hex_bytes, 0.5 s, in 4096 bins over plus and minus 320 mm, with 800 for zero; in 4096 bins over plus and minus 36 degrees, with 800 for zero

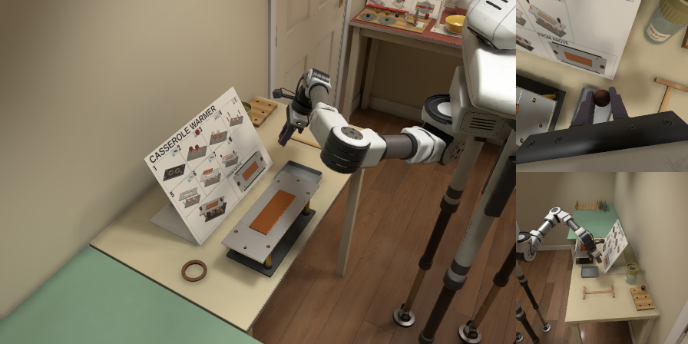R 68 875 1156, -41 91 0, 1 0 100, 26. Base. Camera 1011, -1 66 75, 100 1 0

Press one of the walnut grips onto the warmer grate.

75E4E177D85B801718FF1800800800
